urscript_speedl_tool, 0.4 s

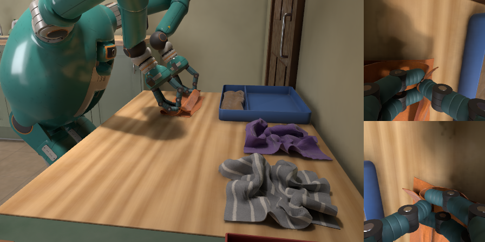R -16 282 990, 58 81 -9, -80 59 13, 0, tips 0 -1 141, 12 9 146, -12 -1 142. L 46 280 1221, 59 80 -10, 79 -59 -13, 0, tips 0 3 141, 12 -8 145, -12 -8 145. Base. Camera 318, 0 32 95, 100 1 0

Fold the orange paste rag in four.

speedl(in_tool([0.002, 0.006, -0.035, -0.18, 0.01, -0.01]), a=5) # right
rq_move(255) # right
set_thumb([0.000, 0.000, 0.000]) # right
set_index([0.000, 0.000, 0.000]) # right
set_middle([0.000, 0.000, 0.000]) # right
speedl(in_tool([0.004, -0.007, -0.037, 0.19, 0.00, 0.00]), a=5) # left
rq_move(255) # left
set_thumb([0.000, 0.000, 0.000]) # left
set_index([0.000, 0.000, 0.000]) # left
set_middle([0.000, 0.000, 0.000]) # left
set_base([0.000, 0.000, 0.000])
